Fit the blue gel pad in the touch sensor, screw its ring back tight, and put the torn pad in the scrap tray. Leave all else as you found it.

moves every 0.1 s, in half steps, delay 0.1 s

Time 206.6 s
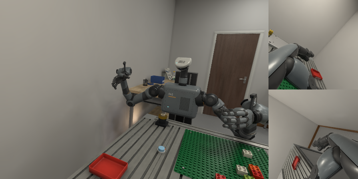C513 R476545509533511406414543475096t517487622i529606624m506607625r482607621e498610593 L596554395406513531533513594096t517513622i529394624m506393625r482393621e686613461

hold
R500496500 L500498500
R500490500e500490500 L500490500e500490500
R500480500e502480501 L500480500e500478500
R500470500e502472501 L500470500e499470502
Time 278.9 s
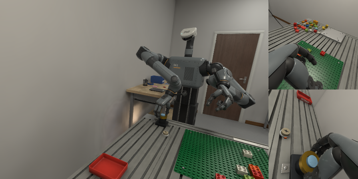C513 R548589465501600500404501471049t515512624i526579625m506576624r487541558e518496525 L602555420434573486464486592027t516484623i526424625m506456575r487460566e695562486

R496498493501608502500t505518498i499494500m500497500r500501499
R496498493501610502500t505522497i499493499m500495499r500501499
R494500492501610502500t506523497r500501499
R492500493501608502500t506520498e531544482
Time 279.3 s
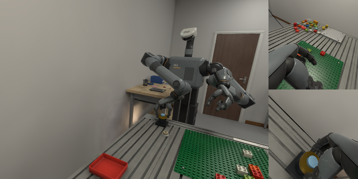C513 R548589465500600500409500541049t514512623i526579625m506577625r487542557e525504519 L602555420434573486464486592027t516484623i526424625m506456575r487460566e695562486

R491498495499608502500t507519498e526532485
R490498493499608502500t507518498e514534496
R487498494499608502500e502538499
R487498496501608502500e491538508
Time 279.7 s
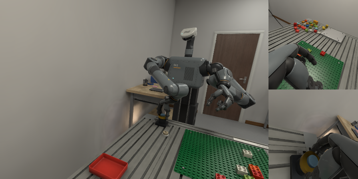C513 R549589465500600500467500595049t514514624i527580625m506578625r486542556e530513516 L602555420434573486464486592027t516484623i526424625m506456575r487460566e695562486

R487496496502608501500t507519497
R486496498500608500500
R487496500500608500500i499490499m500491498 L496500501
R487494500502608501500t507519497i499488498m500490497
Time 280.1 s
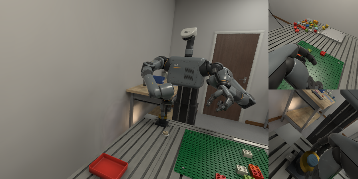C513 R549590464500600499555501583049t516515623i527582625m506579625r486542556e522522522 L602555420434573486464485592027t516484623i526424625m506456575r487460566e695562486

R489494503502608501500t506519497
R491494503500608500500e421520580
R490492505501608498500i499487499
R492492506501608498500
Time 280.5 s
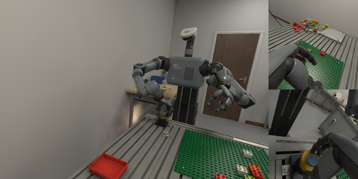C513 R548590464499600500596501527049t518515624i527582625m506578625r486542556e510525533 L602556420434573486464485592027t516484623i526424625m506456575r487460566e695562486

R494492506501608498500t503516498i499489499m500491498
R498492508501604498500t501507499i499495499m500496499
R500492506501604498500t499499500i500500499m500501500
R503492505501572496500t500499500i500501500 L501498502
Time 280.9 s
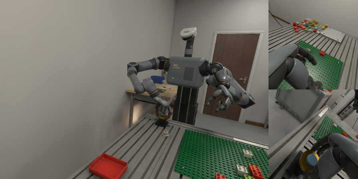C513 R547590464498600500586502449050t518515624i527583625m506579625r486542556e497524551 L601555420434573486464485592027t516484623i526424625m506456575r487460566e695562486

R506494502t500498500i500501500m500501500
R504500499500474500500t501498500i500502500m500502500 L502500499
R501502498498426499500t501496500i500504500m500505500r500500501e523546467
R499502498498400499500t500492500i501506501m500508500r500499505 L501502498
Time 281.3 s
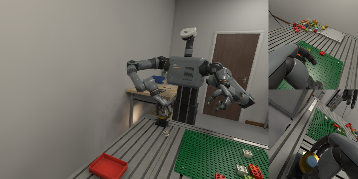C513 R548589465499600500588501453057t518511624i527585624m506583625r486542557e497524552 L602555420434573486464486592027t516484623i526424625m506456575r487460566e695562486

R498500499498394499500t499494500i500504501m500506500
R500498500500392500500i500501500r500499505
R502500501499394502500i500498500r500499505
R500500500499394502500r500499505 L500498500
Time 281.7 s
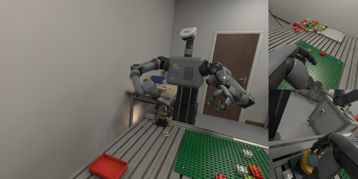C513 R548589465500600500597500523067t517505624i527589625m506588625r487541562e505527540 L602555420434574486464486592027t516484623i526424625m506456575r487460566e695562486

R498502499499392502500i500499500
R498502499499392502500
R500500500499396502500 L499500502
R499500502499394504500
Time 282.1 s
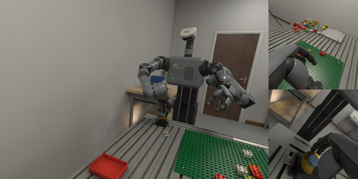C513 R548589464501600500541500591067t517505624i527588625m506588625r487540566e524522521 L602555420434574486464486592027t516484623i526424625m506456575r487460566e695562486

R499500502499394504500
R499500502499394502500
R498500501499392502500
R498500501499394502500
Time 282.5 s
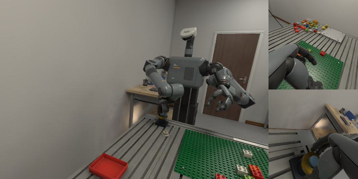C513 R548589465501600500462500593067t517505624i527588625m506588625r487540566e530515517 L602555420434573486464486592027t516484623i526424625m506456575r487460566e695562486

R498500501498394501500
R499500502498396501500
R499498502500396500500
R499498502500396500500
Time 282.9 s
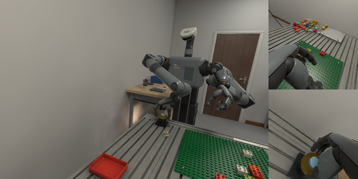C513 R548589464500600500407500536067t517505624i527588625m506588625r487540566e526504519 L602555420434573486464486592027t516484623i526424625m506456575r487460566e695562486

R499500502500394500500
R499500502498394499500e455460538
R499498502499396498500
R499498502501398498500
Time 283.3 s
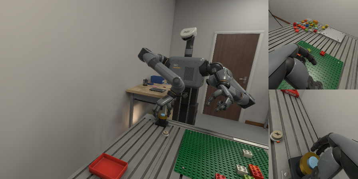C513 R548589464500600500410500456067t517505624i527588625m506588625r487540566e516494527 L602555420434573486464485592027t516484623i526424625m506456575r487460566e695562486

R500500500498396499500m500499500
R502500501499394498500t500506500i500495500m500493500
R500500500501396498500t500511500i499490500m500488500
R498498499499428498500t500507500i499494500m500493500
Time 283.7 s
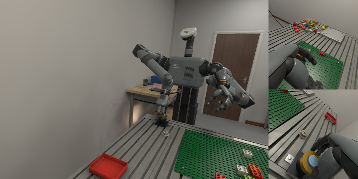C513 R548589465499600501470500405056t517510624i527583625m506582625r487540566e506488539 L602555420434573486464486592027t516484623i526424625m506456575r487460566e695562486

R498498499499472498500t500511500i500496500m500495499r500500499
Rt501522496i499490498m500491497r500500497
Rt503535491i499482497m500484495
R502498499498504499500i499482497r500500497
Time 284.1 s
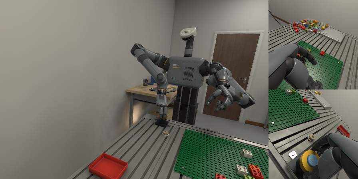C513 R547589465500600500483500402049t516515624i527581625m506579624r487540565e505488542 L601555420434573486464486592027t516484623i526424625m506456575r487460566e695562486

R501498498500534500500t504535490i498479496m500481495r500500497e512502483
R501498498500576500500t504531492i498480497m500483496r500500497
R501498496500600500500t504527494i499484498m500486497r500500497
R499498496501608502500t504522496i499487499m500489498r500500497
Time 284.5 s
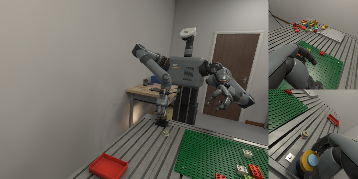C513 R548589465501600500440500420048t515515624i527580625m506577624r487540560e509491535 L602555420434573486464486592027t516484623i526424625m506456575r487460566e695562486

R499498498501608502500t504518497i499490499m500492498
R497498495499608502500t504514498i499493499m500494499r500501498
R497498495501610502500t503511499i499495499m500496499
R497498495501608502500r500501499
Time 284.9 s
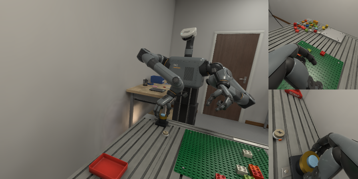C513 R548589465501600500401501489049t515512624i526579624m506577624r487541558e520499523 L602555420434573486464486592027t516484623i526424625m506456575r487460566e695562486

R498498493501608502500t504517498i499494500m500495499r500501499
R496496493499610502500t505522497i499492500m500493499r500501499
R495498494501610502500t506524496i499491499m500491498r500501499e536538480
R494498494501608502500e532528483
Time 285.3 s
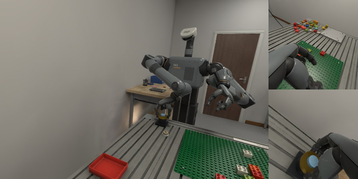C513 R549590465501600500424500565049t515513623i526579625m506577625r486542557e528510517 L602555420434573486464486592027t516484623i526424625m506456575r487460566e695562486

R492496493499608502500t506521497m500492498
R491496495499608502500t506519498
R489496495501610502500
R489496496502608501500t506517498i499490499
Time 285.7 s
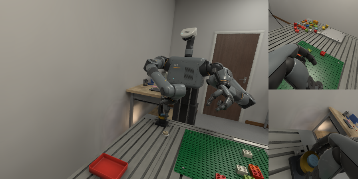C513 R549590465500600500484500599049t515514623i527580625m506578625r486543556e530516517 L602555420434573486464486592027t516484623i526424625m506456575r487460566e695562486

R490494497500608500500
R490494499502610501500
R489494501502610501500t505518497m500490497
R491492501502610501500
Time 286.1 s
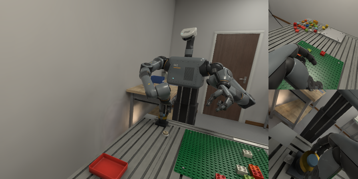C513 R549590464499600499569501573049t517515624i527581625m506579625r486543556e519524525 L602555420434573486464485592027t516484623i526424625m506456575r487460566e695562486

R491492501502610499500t505519497i499488498m500489497
R493490502501610498500e428522587
R495490503501608498500e435516591
R497492503501610498500t507517498i499488499m500491498e441500589
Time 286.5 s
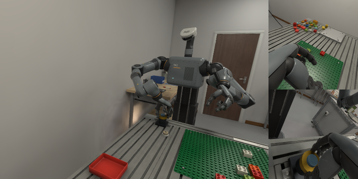C513 R548590464498600500599502510049t515515624i527581625m506579625r486543556e507527538 L601555420434573486464485592027t516484623i526424625m506456575r487460566e695562486

R497496503501610498500t502508499i499495500m500496499e448480582
R498498506501606496500t501500500i500501500m500501500
R500498506501578496500t500499500i500502500m500503500
R503502503501534498500t501498500i500503500m500503500 L502498501
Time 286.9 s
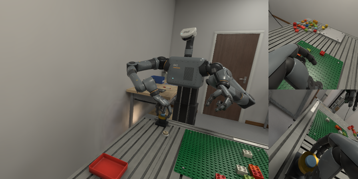C513 R547589464499600500578501437049t514515623i527582625m506578625r486543556e496523554 L601555420434573486464485592027t516484623i526424625m506456575r487460566e695562486

R502502499501492498500t501497500i500503500m500503500
R501502498501460498500t503500500i500499500m500501500r500499502
R501500498500444500500i499493500r500498510
R500500500498440499500i500499500
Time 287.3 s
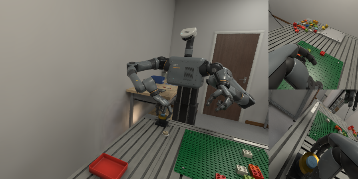C513 R548589465500600500588500453053t517512623i527581625m506581625r487541560e497525553 L602555420434573486464486592027t516484623i526424625m506456575r487460566e695562486

R500498500498456499500t501517498i500494500m500492499r500499505
R500500500500480500500t502532493i499488498m500485496r500500498
Rt503539489i499481497m500482495
Rr500500497
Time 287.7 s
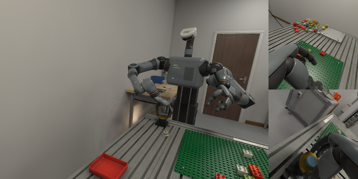C513 R548589464500600500596500472048t517516623i527581625m506578624r487541563e499527549 L602555420434573486464486592027t516484623i526424625m506456575r487460566e695562486

R500500500t503539488i498479496m500481495r500500497
R500500500500512500500 L500500500
R500500500500528500500t503538488r500500497
R500500500500538500500t503537490i499481497m500482495
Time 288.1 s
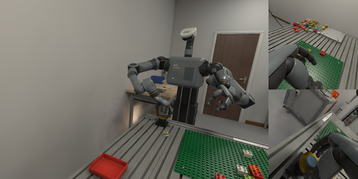C513 R548589465499600500593501462047t515516623i527579624m506578624r487541560e498526551 L602555420434573486464486592027t516484623i526424625m506456575r487460566e695562486

R500500500500542500500t505534491i499483497m500483495r500501498
R500502500501542498500t507531493i499486498m500485496r500501498
R504502501501540498500t508526494i499489498m500489497
R503504503500530500500t509522496i499491499m500492498r500501499
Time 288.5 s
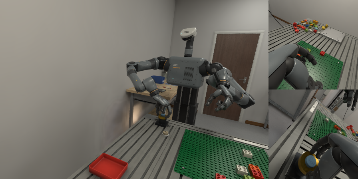C513 R547589464500600499577500436043t511517623i526578624m506575624r487542557e495522556 L601555420434573486464486592027t516484623i526424625m506456575r487460566e695562486

R503504503502514501500t510519497i499492499m500494499
Rt510514498i499494500m500495499
Rt509508499i500497500m500497499
Rt502505500i500498500m500498500r500500502
